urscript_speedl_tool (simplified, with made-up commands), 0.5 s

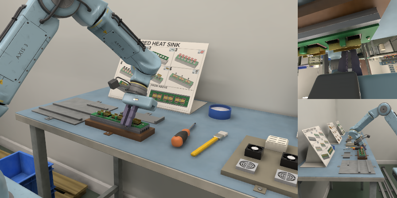R -67 289 734, -31 83 -47, 83 -1 -56, 8. Base. Camera 335, 0 28 96, 100 -2 0

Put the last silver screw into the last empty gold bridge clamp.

speedl(in_tool([0.003, 0.001, -0.009, 0.00, 0.26, 0.00]), a=5)
rq_move(236)
set_base([0.000, 0.000, 0.000])
